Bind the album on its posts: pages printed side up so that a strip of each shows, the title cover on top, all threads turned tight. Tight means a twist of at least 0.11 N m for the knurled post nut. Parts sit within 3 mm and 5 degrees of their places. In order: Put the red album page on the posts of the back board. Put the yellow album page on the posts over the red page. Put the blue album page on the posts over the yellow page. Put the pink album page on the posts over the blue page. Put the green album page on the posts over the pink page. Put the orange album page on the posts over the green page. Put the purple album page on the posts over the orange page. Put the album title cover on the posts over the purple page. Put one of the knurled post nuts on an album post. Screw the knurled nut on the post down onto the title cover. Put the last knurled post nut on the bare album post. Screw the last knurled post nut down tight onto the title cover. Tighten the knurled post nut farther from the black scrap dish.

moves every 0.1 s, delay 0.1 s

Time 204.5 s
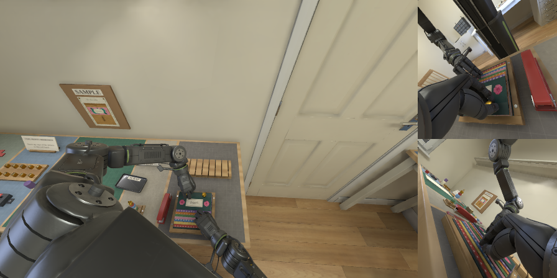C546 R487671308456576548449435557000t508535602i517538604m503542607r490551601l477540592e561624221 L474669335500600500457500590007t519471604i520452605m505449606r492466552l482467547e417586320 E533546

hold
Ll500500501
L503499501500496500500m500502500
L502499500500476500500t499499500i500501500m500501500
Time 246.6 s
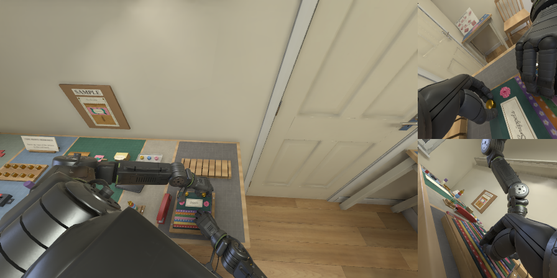C546 R487671308456576548449435556000t508534602i517538604m503541606r490551601l477540592e561624221 L494669334499600499403499477018t513476605i520446605m505445605r492467554l482468548e410590310 E533546

L500500500500526500500t504465481i498518493m499518491l501500498e509485522
L500500501500542501500t503469483i498514494m499515493r500500498l501500498
L500499501500550500500t502471485i497511496r500500498l501499498
L501499501500554499500t500474487i497510496m500513494r500500498l501500498
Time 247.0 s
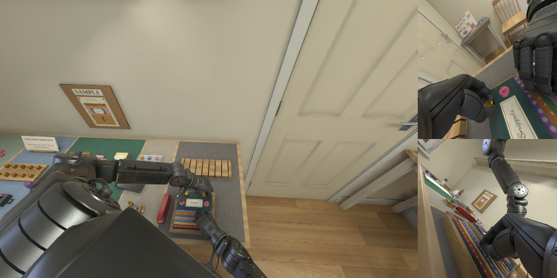C546 R487671308456576548449435557000t508534602i517538604m503541606r490551601l477540592e561624221 L494669334499600500400499491008t516471603i521451604m504448604r492466553l482467548e411588313 E533546

L501498501500556499500t497481492i498508498m501509497r500500498l500500498
L501498501499556499500t493490496i499504499m502504499r500500498l500500498
L501499500499555499500t490494497i499503499m502503499r500500498
L501499499499542499500t489496498i499502499m502502499r500500498l500500498
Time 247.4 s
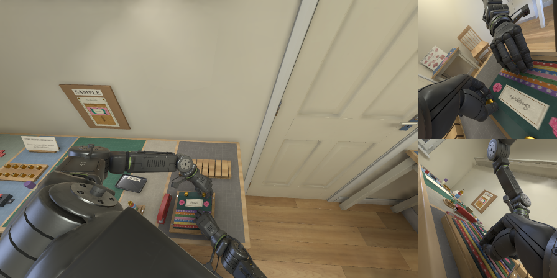C546 R487671308456576548449435557000t508534602i517538604m503541606r490551601l477540592e561624221 L494669335499600501411499546007t520469603i520449605m504450604r492466550l482467545e418588319 E533546

Lt489496499m501502499r500499498l500499498
Lt489492498i499505499m501503499
L500499498500505500500t497483494i499509498m500505498
Lt497481493i499510497m500507497r500499499l500499500
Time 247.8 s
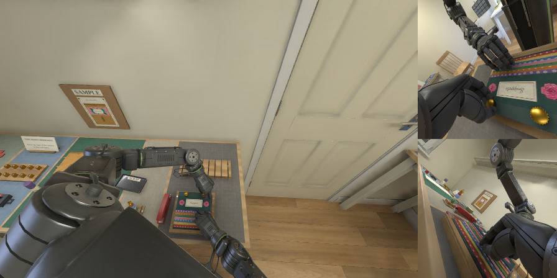C546 R487671308456576548449435557000t508534602i517538604m503541606r490551601l477540592e560624221 L494669334500600500433500574012t513473604i520448605m505449604r492465548l482466543e424591321 E533546

Lt497488496i499505498m500504498
L501499498500498500500t497493498i499503499m500502499
L500499498500482500500t499497499i500501500m500501500
L500499498500463500500t500501500i501500500m500499500r500501501l500501500
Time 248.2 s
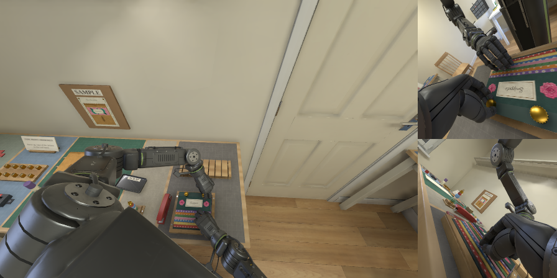C546 R487671308456576548449435557000t508534602i517538604m503541606r490551601l477540592e561624221 L494669334500600500434500575011t513472604i519448605m505449604r492465547l482465543e425591322 E533546

L500499499500446500500i500499500
L499499499500438500500t500501500i500498500m500498500
L500499499500434499500t501502500i499497500m500497500e470492481
L502499499500436498500t501498500i499500500m500501500r500501507l501502507e473507469
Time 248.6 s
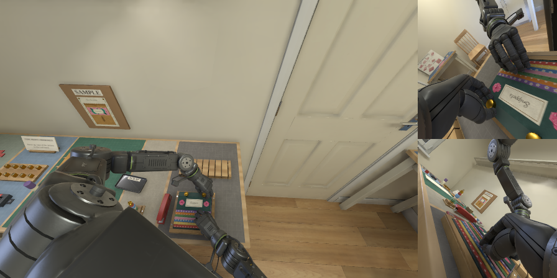C546 R487671308456576548449435557000t508534602i517538604m503542606r490551601l477540592e561624221 L494669334498600500407498537014t512474604i520447605m505447605r492466548l481466543e417588318 E533546

L502498499500451497500t502487496i499506499m500507498r500500506l501501506
L502498500500472497500t503474490i499512496m500513495r500500503l501500503
L501499500501500498500t505465481i498517493m499517491r500499498l500499498
L501499500501523500500t504472487i498512495m499513494l501500498
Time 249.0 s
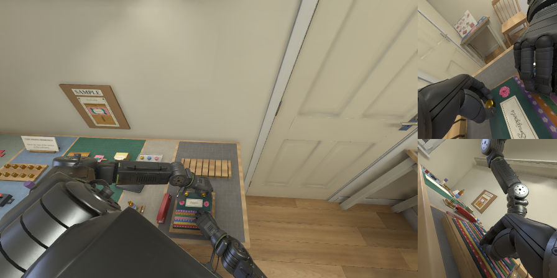C546 R487671308456576548449435557000t508534602i517538604m503541606r490551601l477540592e561624221 L494669334499600499402499482011t512472604i520449605m505448605r492466553l482467548e410590310 E533546

L501499501501538500500t503480492i498507498m501509496r500500498l500500498
L501499501500546500500t502485495i498505498m503505498r499500498l500500498
L501499500500549499500t499492497i499503499m502502499r499500498
L501499498500551499500t496492497r500500498l500499498
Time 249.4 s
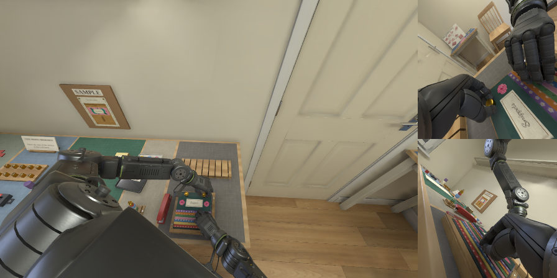C546 R487671308456576548449435557000t508534602i517538604m503541606r490551601l477540592e561624221 L494669334499600500401499512009t516471604i520449605m504450604r492466550l482467545e413587315 E533546

L501499498500551499500t494495498i500504499m501500500r500499498
L501499497499550499500t493491497i499506499m501500500
L500499498499538499500t496485495i499509498m501504499l500499499
L501499499t498483494i499509497m500506497r500499499
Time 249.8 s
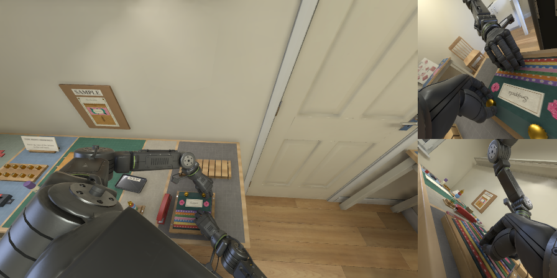C546 R487671308456576548449435557000t508534602i517538604m503542606r490551601l477540592e561624221 L494669334500600501420500561011t514473604i520448605m505449605r492465548l482466544e421590319 E533546

Lt498482493m500507497
Lt496484494i499507497m500506497
Lt495490497i499504499m501503499r500499499
Lt495489497
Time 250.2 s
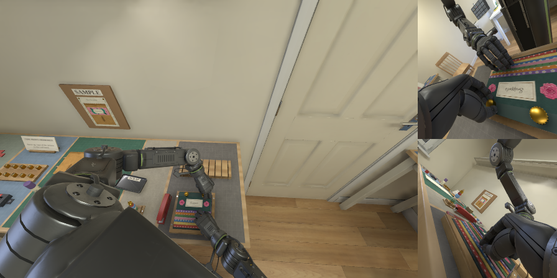C546 R487671308456576548449435557000t508534602i517538604m503541606r490551601l477540592e561624221 L494669334501600500434501575010t515472604i520449604m505449605r492464547l482465543e425592321 E533546

L501499499501501501500
L500499499501508501500t494490496
L500499499501516500500t494492497i499503499m500502499
L500499499500516500500t495494498i500502499m500502499
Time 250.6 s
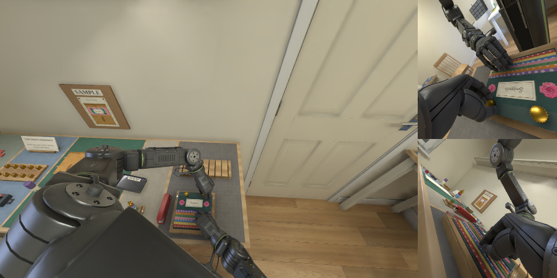C546 R487671308456576548449435557000t508534602i517538604m503541606r490551601l477540592e561624221 L494669334500600500437500577011t515473604i520449605m505448605r492464547l482465543e425592321 E533546

L501499500r500500501
Lt496492497i500503499
Lt496490497m500504498
L501499499500501500500i499504499
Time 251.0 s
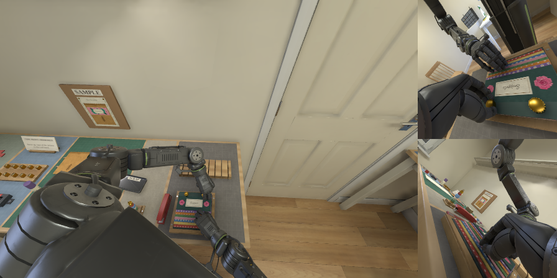C546 R487671308456576548449435557000t508534602i517538604m503541606r490551601l477540592e561624221 L494669334500600500446500584012t513473604i520449605m505448605r492464547l482465543e428592322 E533546

Lt497488496i499505499m500505498r500500499
L501499499500499500500t497491497i499504499m500504498
L501499499500485500500t499496499i500501500m500501500r499500500
L501499499500469500500t500501500i500499500m500499500r500500501
L501499499500455500500t500501500i500498500m500498500
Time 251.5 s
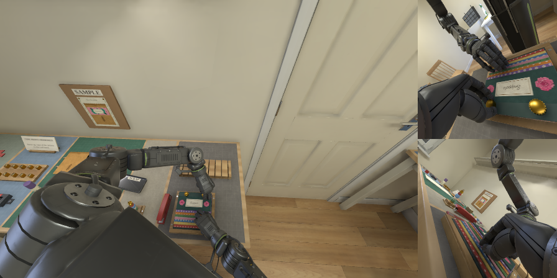C546 R487671308456576548449435557000t508534602i517538604m503541606r490551601l477540592e561624221 L494669334500600500441500581012t513473604i520449605m506448605r491464547l482465543e427592322 E533546

L500499500500448500500t500501500i500497500m500498500
L500499500500445500500t500502500i500497500m500497500
L499500500500444500500
L499500499501444499500i500499500
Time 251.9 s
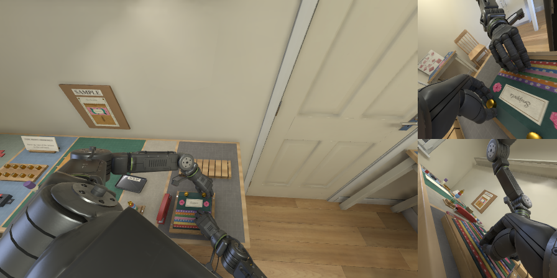C546 R487671308456576548449435557000t508534602i517538604m503542606r490551601l477540592e561624221 L494669334499600500408499539017t513476604i520446605m506445605r492464548l482465543e418590318 E533546

L500499498501446498500t500498500i500501500m500502500r500503508l501502507
L501499498501460498500t501493499i499502500
L502499499500478498500t502477492i498509497m499510496r500501504l500501504
L501499499500504499500t505465482i498517494m499516492r500499498l500500499
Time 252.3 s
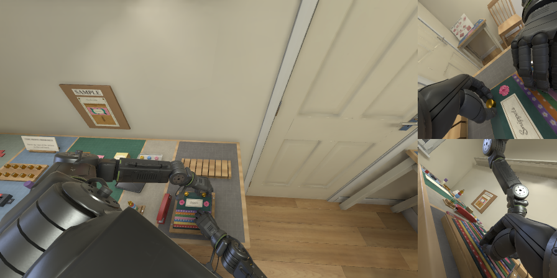C546 R487671308456576548449435556000t508534602i517538604m503542606r490551601l477540592e561624221 L494669334499600500401499487014t513473604i520446605m506446605r492467555l482467549e411588313 E533546

L501500500500527500500t504471486i498514495m499513494r500500497
L501500500500543500500t503475488i498511496m500511495r500500498l501500498
L501499500500551499500t501479491i498509497m500509496r500500498l501500498
L501499499500555499500t499484494i499507498m500505498r500500498
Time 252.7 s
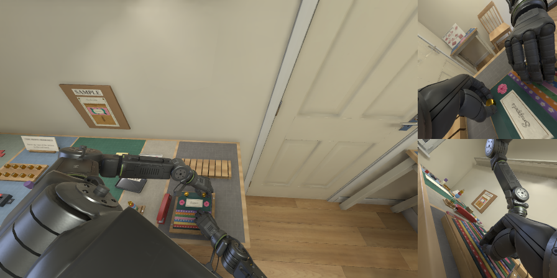C546 R487671308456576548449435557000t508534602i517538604m503541606r490551601l477540592e561624221 L494669335499600500401499512010t515471604i519448604m505449604r492466552l483467547e413586316 E533546

L501499498500557499500t496486494i499507498r500500498l500500498
L501499497499558499500t493490497i500505499m501501500r500500498l500500498
L500499497499556500500t492490497m501500500r499500498
L500499498500542500500t492489496l500499499
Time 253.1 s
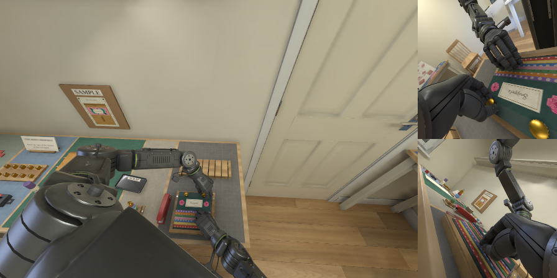C546 R487671308456576548449435557000t508534602i517538604m503541606r490551601l477540592e561624221 L494669334500600500424500565010t518471604i519448605m505449604r492466549l483467544e421589320 E533546

L501499499500525500500t491490496m500503499r500499498l500499499
Lt491494498i500501500m500503499
L502499500t491493497m500504498r500499499l500499499
Li500501499r500499499
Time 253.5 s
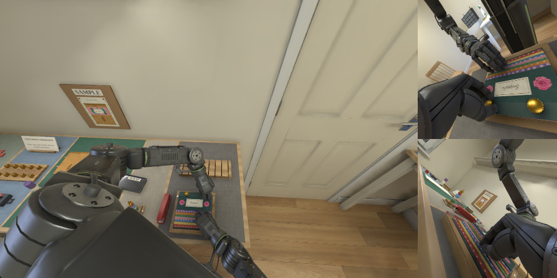C546 R487671308457576548449435557000t508534602i517538604m503541606r490551601l477540592e561624221 L494669334500600500446500584010t516471604i520449605m505447605r492465547l482466543e428591323 E533546

Lt494493498i500501500m500503499
L502499500500501500500t495491497m500504499
L502499499500508500500t495487495i499504499m500506498
L502500499501516500500r499499500
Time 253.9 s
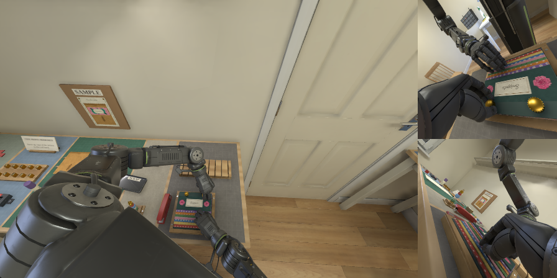C546 R487671308457576548449435557000t508534602i517538604m503541606r490551601l477540592e561624221 L494669334500600500447500585011t514472604i520449605m505447605r492464547l482465543e428591323 E533546

L502500499501516500500t495489496i499502499m500505498
L502499500t494491496m500504498
Lt494491497m500503498
Lt493489496i500503499m500504498
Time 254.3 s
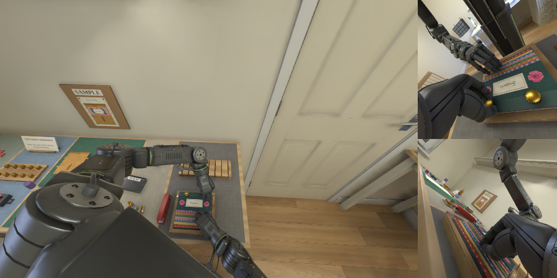C546 R487671308456576548449435557000t508534602i517538604m503541606r490551601l477540592e561624221 L494669334500600500460500592011t514472604i520449605m505448605r491464547l482465543e431592324 E533546

Lt494486495i500505499m500505498
Lt495485494i499505498m500506497
Lt496488496i499504499m500505498
Lt499495498i500501499m500502499
Lt500501500i500499500m500499500
Lt500502500i500498500
Lt499502500i500498500m500498500
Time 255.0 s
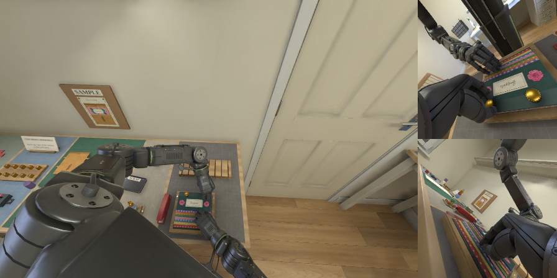C546 R487671308456576548449435557000t508534602i517538604m503541606r490551601l477540592e561624221 L494669334501600500461500592013t514474604i520448605m505447605r491464547l482465543e431592324 E533546

Lt499502500i500497500m500497500
Lt499503500i500497500m500496500
L500500499m500498500
Lm500499500r500500501l500500501
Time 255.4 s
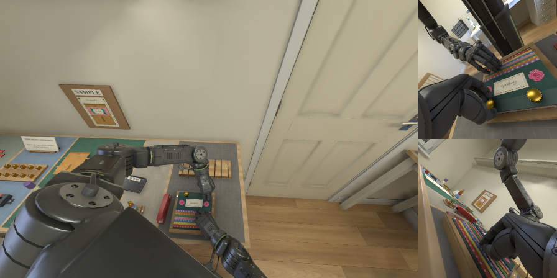C546 R487671308456576548449435557000t508534602i517538604m503541606r490551601l477540592e561624221 L494669334500600500461500592020t513476604i520445605m505443605r491464547l482465543e431592324 E533546

Lt500502500i500498500m500499500r500502503l500501503
L500499499500498500500t500503500i500497500m500498500r500502506l501502505
L500496499500483500500t500504500i500496500m500497500r500501503l500501503
R500501500i500499500r500501500 L500491499500464500500i500497501m500497501r500500502l501502503
R500495499t499494502i501505501m500502499r500504501l498505501 L499484499500448500500r500500502l500501502
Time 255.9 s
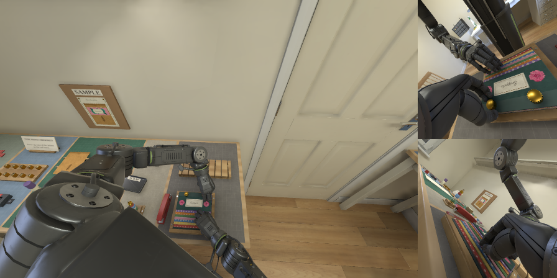C546 R487671308456576548449435557000t508534602i517538604m503541606r490551601l477540592e560624221 L494669334500600500457500590025t513480604i520441605m505441605r491466552l482467547e430592324 E533546

R501486499t499485503i501517502m500512500r500509501l498516502 L499477499500441500500t500503500i500497500m500497500l501501502e453474488
R502475497t499478503i501524502m499523501r500511501l500525500 L497468498500453499500t500508500i500492500m500492500
R505467494t501482502i500519500m500517500r500511500 L494461495t500513500i500487500m500487500r500500502l500500501
R508460490i500515499m500514499 L485456490t500513500i500487500m500487500
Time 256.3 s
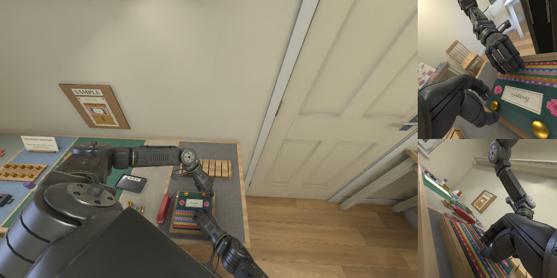C546 R487668307457576548449436557016t507523604i518551606m503552606r490559603l474553593e564624221 L494663334499600501416499555034t513484604i520437605m505437605r491466553l482468549e418586320 E533546

R511456487t502496500l501506499 L475454485
R513452485t502499499 L467454482t500505500l500499501
R513450484t502500500l501502500 L463455480499500500500
R513451483t502500500 L464458480
